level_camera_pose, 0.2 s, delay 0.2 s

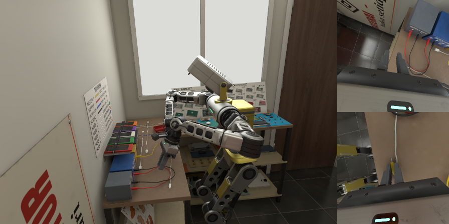R -13 721 1170, 5 92 -38, -99 0 -13, 8. L -64 534 779, -42 90 -9, -22 0 97, 21. Base. Camera 740, -2 34 94, 100 6 0
R497680543505592462401500487008 L484634445458590491478500597021 B500500500

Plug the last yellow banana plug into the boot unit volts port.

R496679548505592462401500487000
